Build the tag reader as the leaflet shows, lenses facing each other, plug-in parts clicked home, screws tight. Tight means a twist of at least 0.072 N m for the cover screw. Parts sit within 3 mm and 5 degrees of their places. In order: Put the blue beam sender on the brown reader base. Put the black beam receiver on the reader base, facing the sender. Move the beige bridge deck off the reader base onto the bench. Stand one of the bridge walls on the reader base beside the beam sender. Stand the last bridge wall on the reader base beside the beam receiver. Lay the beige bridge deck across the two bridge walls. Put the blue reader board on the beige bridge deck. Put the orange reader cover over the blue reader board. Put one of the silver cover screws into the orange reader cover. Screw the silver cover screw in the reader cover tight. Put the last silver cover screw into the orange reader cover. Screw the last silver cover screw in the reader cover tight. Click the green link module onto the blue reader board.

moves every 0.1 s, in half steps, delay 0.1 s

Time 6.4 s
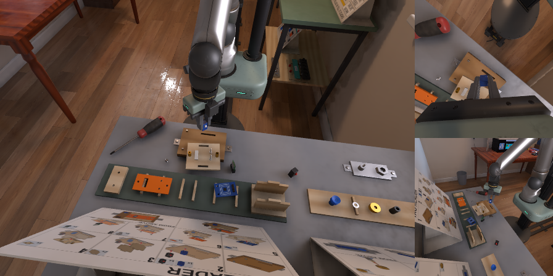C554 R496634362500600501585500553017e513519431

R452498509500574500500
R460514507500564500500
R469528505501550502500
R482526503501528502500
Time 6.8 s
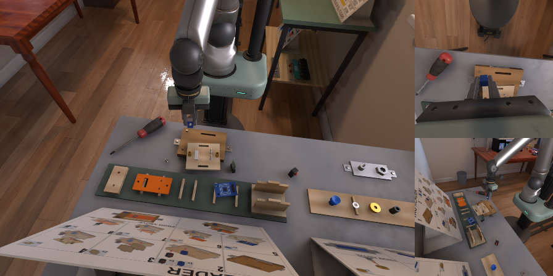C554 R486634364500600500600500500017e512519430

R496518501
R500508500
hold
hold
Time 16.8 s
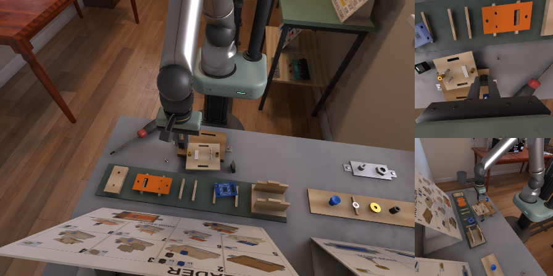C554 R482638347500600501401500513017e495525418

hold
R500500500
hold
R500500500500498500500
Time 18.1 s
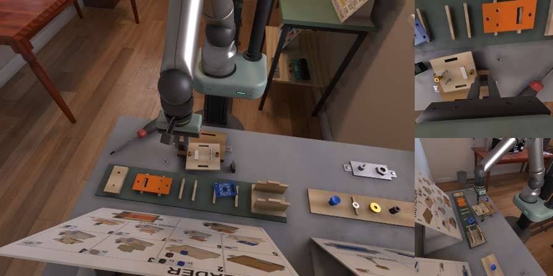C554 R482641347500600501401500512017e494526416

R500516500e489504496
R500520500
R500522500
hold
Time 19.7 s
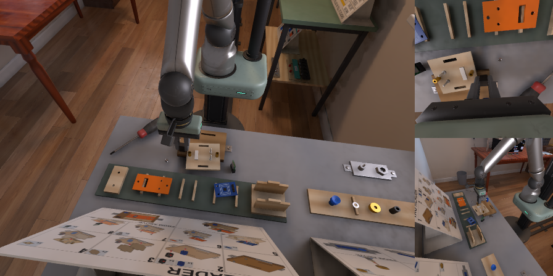C554 R482642347500600500401500512028e493527416

hold
R500500500
R500492500
R500480500500502500500
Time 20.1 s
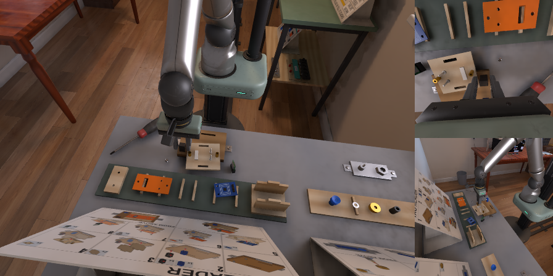C554 R482642347500600500401500512028e493527416

R503464500500508500500
R508452497500520500540
R517458492500544500540
R526474491500566500540
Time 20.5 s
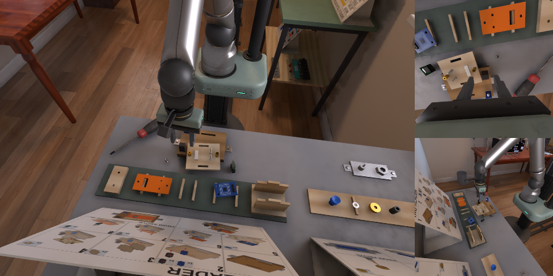C554 R484632346500600500405500530068e497524420

R530486490500574500540
R529492489500576500524
R529494489500576500500
R528496491500576500500
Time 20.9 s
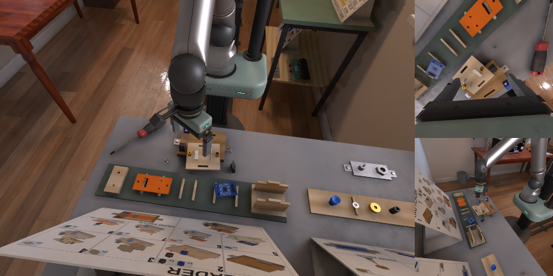C554 R490630343500600500437500578110e502524419

R528498491500576500500
R529502489500574500500
R526514491500566500500
R520526493500552500500
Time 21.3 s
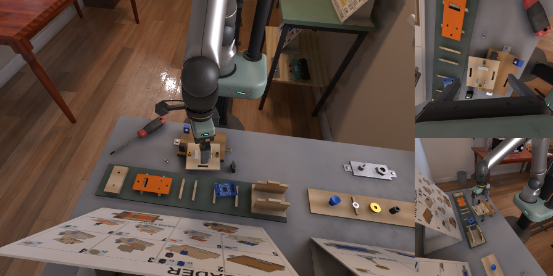C554 R497631341500600500487500599110e506524417

R512526496500528500500
R504518499
R500508500499502498500
hold
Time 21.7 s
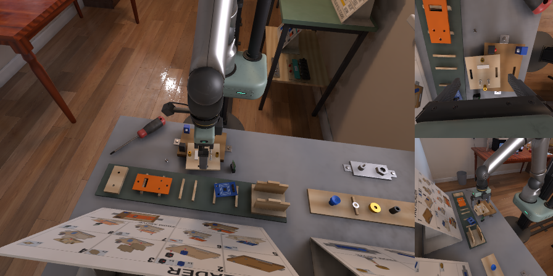C554 R498635341500600500500500600110e507525415

hold
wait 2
R498506501
R498512501
R500522500
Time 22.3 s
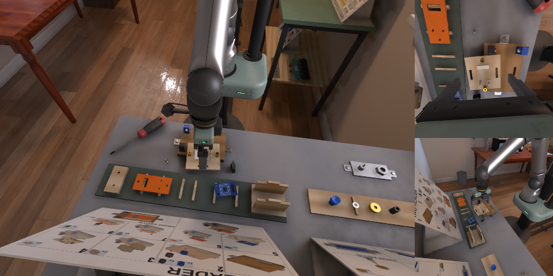C554 R498636341501600500501500600110e507525415

R500528500
R500532500
R500530500
R500524500
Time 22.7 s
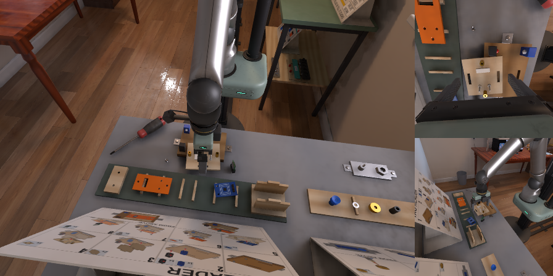C554 R498643341501600500501500600110e507528411

R500514500498500501500
R500506500
hold
hold
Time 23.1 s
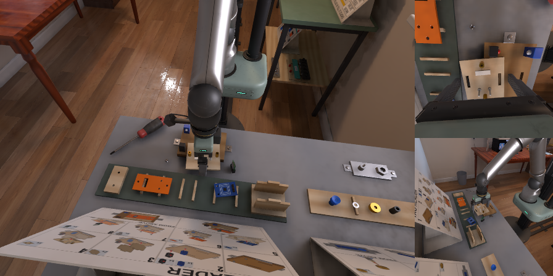C554 R498645341500600500501500600110e507528410

R500500500500500500460
R500500500500500500460
R500500500500500500460
R500500500500500500490
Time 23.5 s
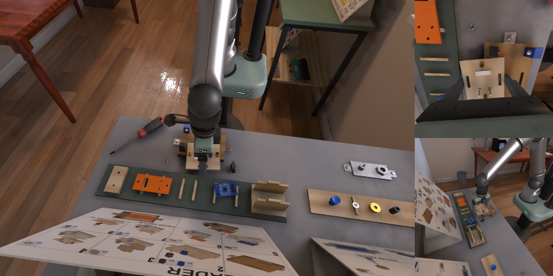C554 R498645341500600500501500600091e507528410

R500500500500500500490
R500500500500500500490
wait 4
R500492500
R501482502
R507466502
R520454503
R549464506
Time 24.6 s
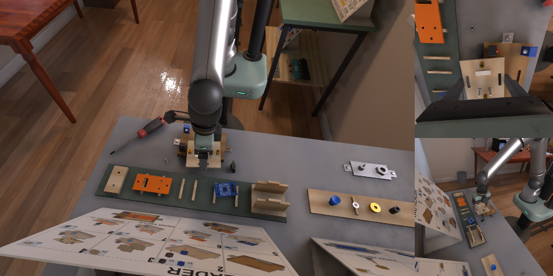C554 R499641341500600499501501600091e507527412

R578484512
R592496516
R595498517
R596500516
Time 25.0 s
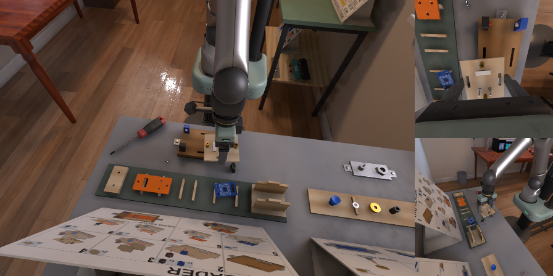C554 R514636344500600499501501600091e513524417

R592504514
R573518511
R549534509e511510482
R524542505
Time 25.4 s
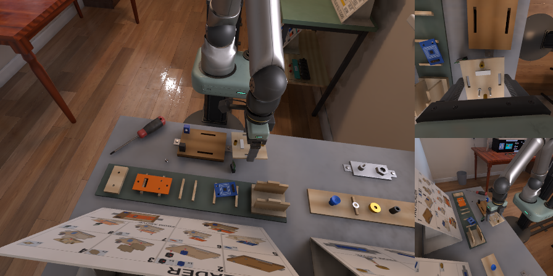C554 R534639347500600500501500600091e519525416

R507542500
R502538499
R500528500
R498516501
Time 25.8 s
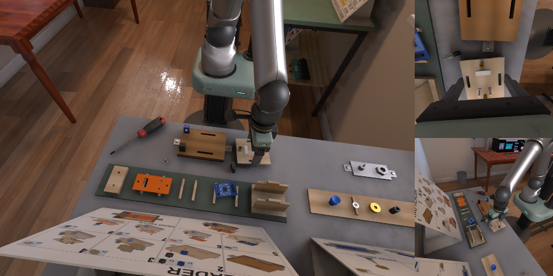C554 R536647347500600500501500600091e520527412

R500506500
R500502500
hold
hold
R500502500500500500511
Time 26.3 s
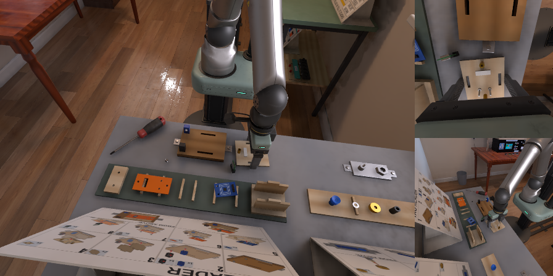C554 R536649347500600500501500600091e521528411

hold
hold
hold
R500498500
R500490500
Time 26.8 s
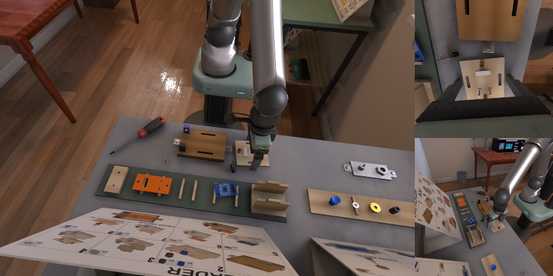C554 R536649347500600500501500600102e521528411

R500474500500500500500
R500458500
R500448497
R503442490
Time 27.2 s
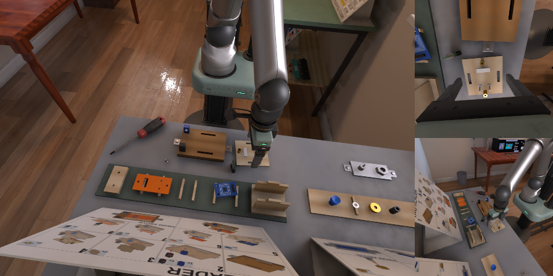C554 R536642347500600500501500600102e520525416

R506442471500502500460
R511450444500506500460
R517458422500508500460
R520462416500510500460
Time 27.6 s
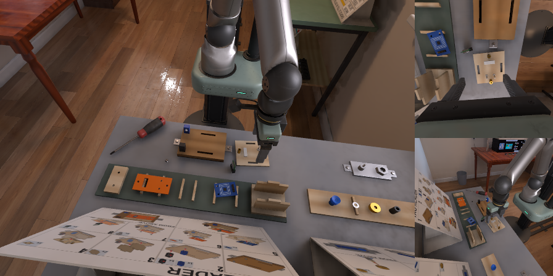C554 R538631340500600499503500600072e520525416

R518464414500510500460
R517466412500508500500
R515482426500508500500
R512508449
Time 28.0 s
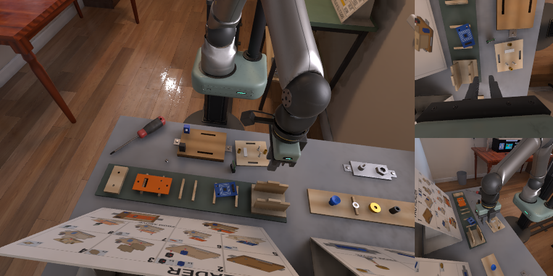C554 R542623321500600500510500600022e523533404

R506522471
R502520489500502500500
R502512499
hold
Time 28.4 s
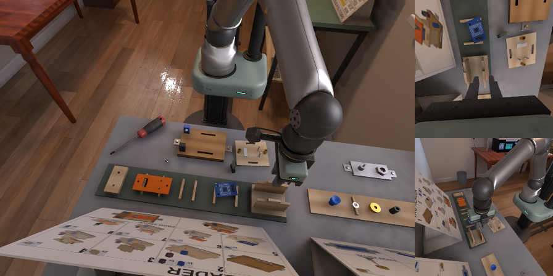C554 R543626314500600501513499599022e525539397

hold
hold
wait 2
R499504498
R499512498
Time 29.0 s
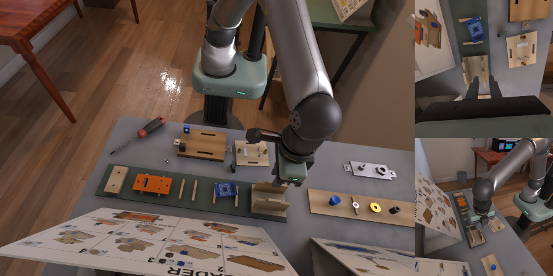C554 R544626314500600500513500599022e525539397

R500522500
R500530500
R500534500
R500532500
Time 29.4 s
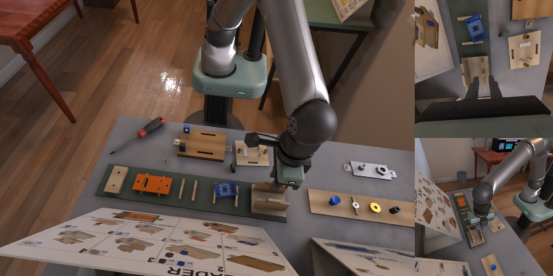C554 R543631314500600500513500599022e525540396

R501522502
R500514500
R500508500
hold
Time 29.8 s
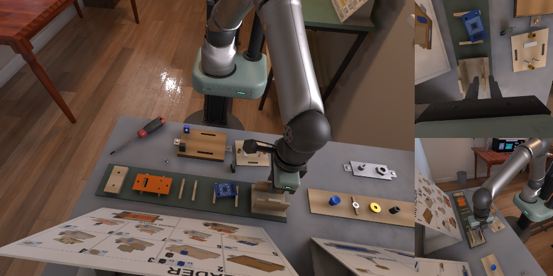C554 R543636314500600500513500599022e525541395

hold
R500500500498500501478
hold
hold
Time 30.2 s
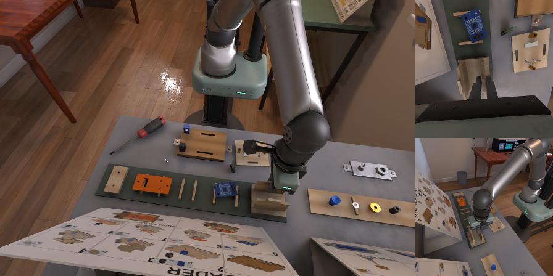C554 R544636314500600500513500599005e526541395

hold
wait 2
R500490500
R498478501
R496460505
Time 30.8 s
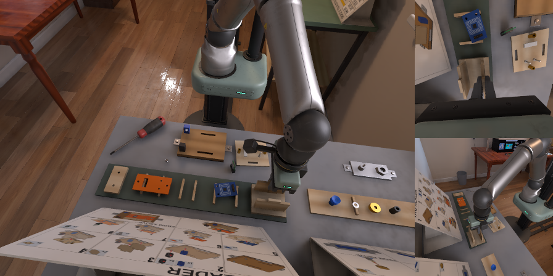C554 R543634314500600500513500599005e526540396

R491448512
R469458535
R447480562
R434492576
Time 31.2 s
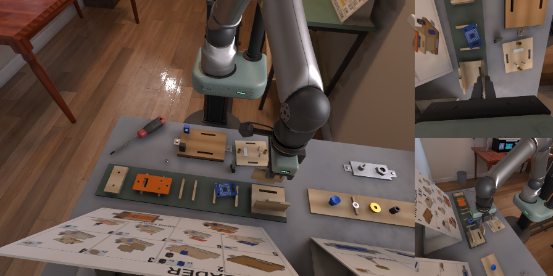C554 R538626320500600499513501599005e524535401

R431500579502500499500
R431502581
R431502581
R431502579
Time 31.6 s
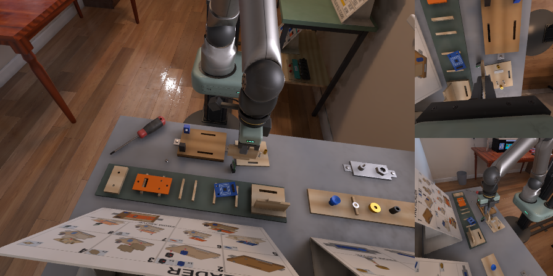C554 R523626337500600499513501599005e517525415

R431502579
R431502581
R434504576
R450520557
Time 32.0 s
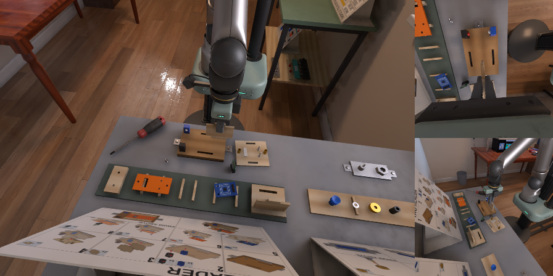C554 R508627355500600499513501599005e512519429

R469534538
R484530519
R495520506
hold
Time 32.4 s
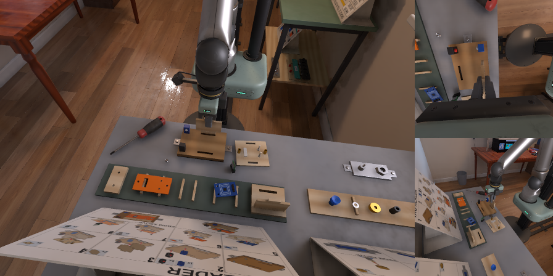C554 R502633363500600500513500599005e510518433

hold
hold
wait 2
R500502500
R500506500
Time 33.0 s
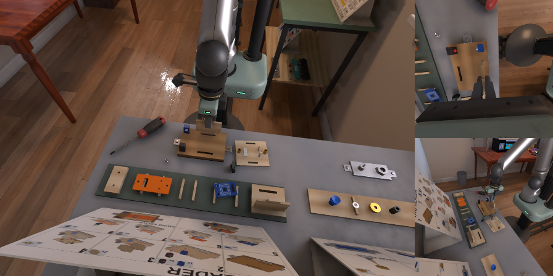C554 R502633362500600500513500599005e510518433

R500508500
R500510500500498503500
R500512500
R500514500500500500500
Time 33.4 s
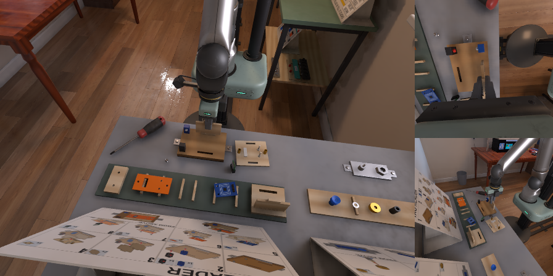C554 R502635362499600500512500599005e510518432

R500512500
R500508500
hold
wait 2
R500504500500500500511
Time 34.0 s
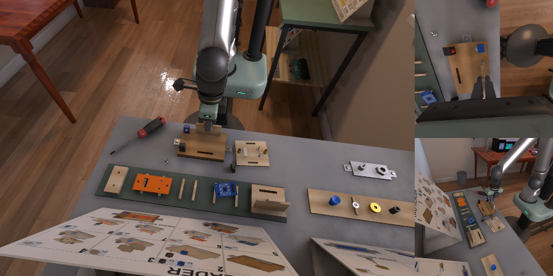C554 R502637362500600500512500599005e510519430

hold
hold
hold
R500494500
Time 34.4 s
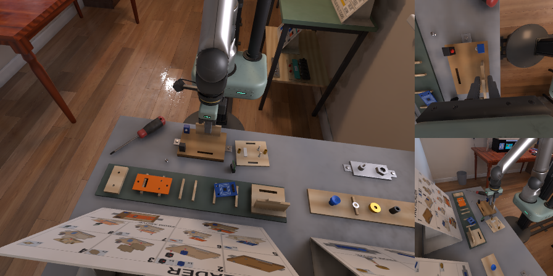C554 R502638362500600500512500599016e510519430

R500484500
R500470500
R502454499
R511448484500500500506
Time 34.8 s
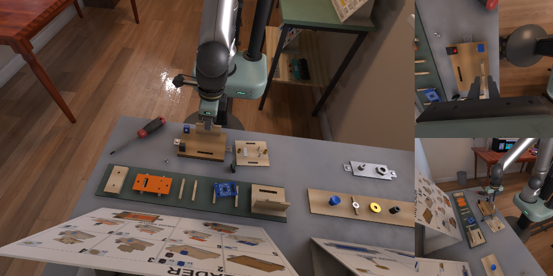C554 R502633362500600500512500599016e510518432

R528454457
R544470432
R553484421
R558492414
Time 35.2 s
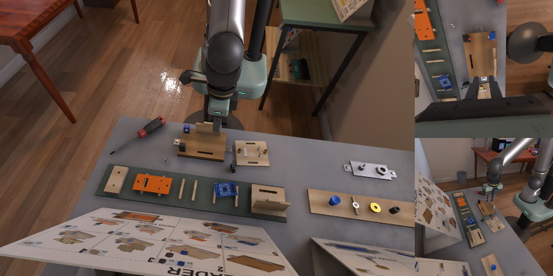C554 R509624351500600500512500599022e511518431

R559494411e510530430
R559494411
R556494414
R560494413
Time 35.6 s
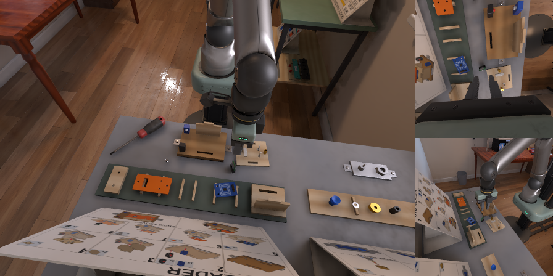C554 R524622329499600500512500599022e516527412

R559494411
R557494413
R558492414
R551504425
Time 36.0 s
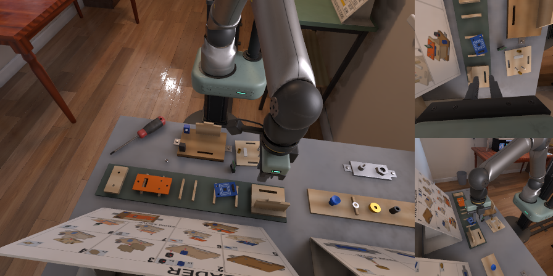C554 R535620312499600500512500599022e520536400

R537524445
R519532468
R508524487
R502514496
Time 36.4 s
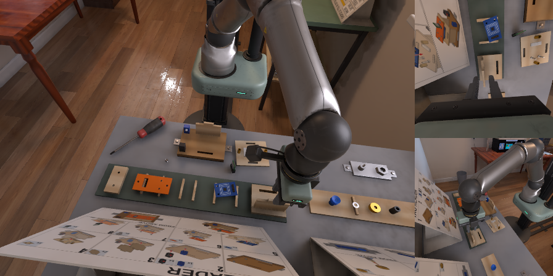C554 R542626302499600500512500599022e525547389

hold
hold
hold
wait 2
R500504500
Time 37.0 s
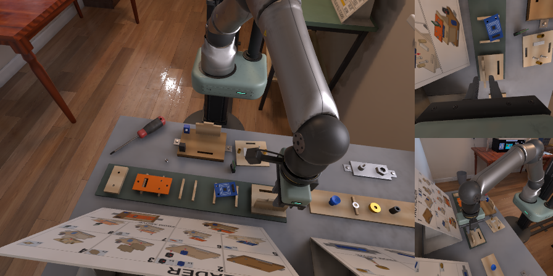C554 R542626302500600500512500599022e525547389

R500512500
R500522500
R500530500
R500534500
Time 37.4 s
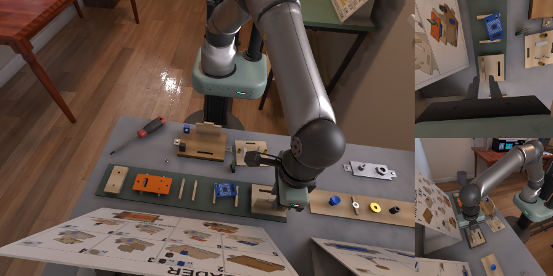C554 R542630302500600500512500599022e525548388

R500532500
R498524501
R500514500
R500506500
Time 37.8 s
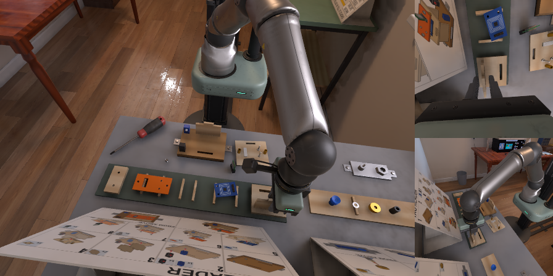C554 R542636302500600500512500599022e525550387

hold
R500500500500500500478
hold
hold
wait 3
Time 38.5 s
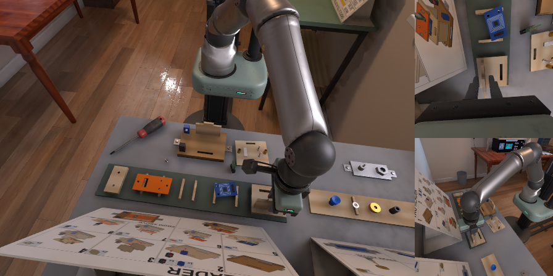C554 R542636302500600500512500599005e525550387

hold
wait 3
R500492500
R498480501
R497462502
